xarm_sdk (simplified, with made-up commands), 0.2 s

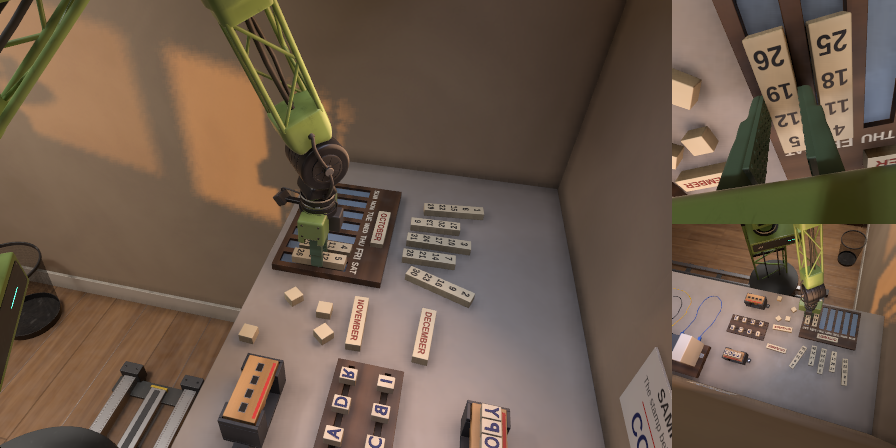R 743 90 26, 0 0 -100, 50 87 0, 26. Base. Camera 573 -590 702, 22 74 -64, 96 -29 0
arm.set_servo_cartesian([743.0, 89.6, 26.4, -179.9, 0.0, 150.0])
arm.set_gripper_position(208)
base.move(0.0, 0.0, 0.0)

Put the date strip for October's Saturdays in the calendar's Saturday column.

arm.set_servo_cartesian([743.9, 88.8, 21.8, -179.9, 0.0, 150.0])
arm.set_gripper_position(119)
base.move(0.1, 0.1, 0.0)
